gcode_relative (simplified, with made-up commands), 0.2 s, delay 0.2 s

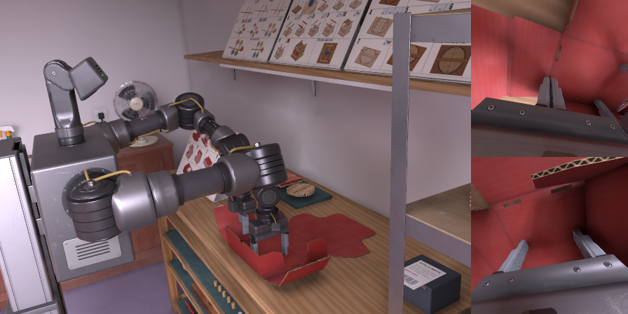R 541 -38 15, 0 0 -100, -100 -4 0, 90. L 521 108 44, 0 0 -100, 10 -100 0, 3. Base. Camera 38 -1128 720, 34 89 -30, 92 -38 -9

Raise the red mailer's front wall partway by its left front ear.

T1 G91 G1 X0.0 Y0.0 Z0.0 A0.0 B0.0 C0.0 S92.2
T2 G91 G1 X-0.1 Y0.2 Z-0.5 A0.0 B0.0 C0.0 S17.7
M100 (base) 0.1 0.0 0.0
